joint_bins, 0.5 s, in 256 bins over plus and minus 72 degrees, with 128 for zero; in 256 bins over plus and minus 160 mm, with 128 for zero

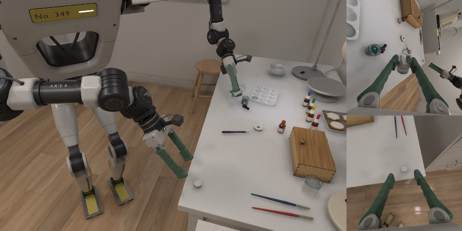R joints 102 -5 -81 70 -54 -35 -81, 656 185 83, 42 42 -81, 71 -71 1, 60. L joints 56 103 -102 105 47 19 -42, 389 619 88, 83 -31 -47, 21 -59 78, 35. Torso joints 384. Camera 1101 -98 655, -71 39 -59, 48 88 1

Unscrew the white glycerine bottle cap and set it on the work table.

135 144 134 174 99 121 167 149 128 128 126 123 130 132 139 0 128
